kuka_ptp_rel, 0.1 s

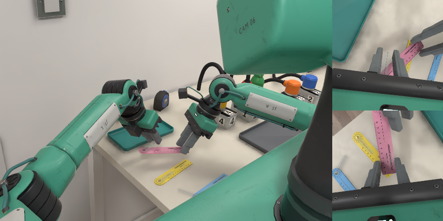R joints 41 68 -38 111 -90 76 -31, 548 -345 61, 20 42 -89, 90 -44 0, 29. L joints 72 -13 -69 56 -101 72 -9, 616 -289 71, -5 -54 -84, -94 -26 23, 21. Torso joints 524. Camera -5 254 626, 64 -60 -48, -65 -75 7

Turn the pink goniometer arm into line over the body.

R: GRIP(0.0)
L: PTP_REL {A1 0.19, A2 -0.32, A3 -0.24, A4 -0.33, A5 0.69, A6 0.86, A7 -3.27}
